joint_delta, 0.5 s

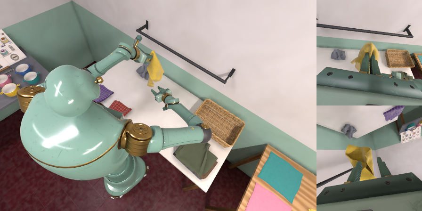R joints 59 58 -91 103 -10 4 75, 488 -155 398, 55 75 -38, -79 61 5, 44. L joints 61 -1 -46 93 53 -100 60, 560 -78 614, 71 -40 -58, -50 -87 -1, 5. Torso joints 597. Base. Camera -147 -349 1288, 50 13 -86, 34 -94 6

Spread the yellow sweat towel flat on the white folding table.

R614416396270438868496497 L500501500501501501498495
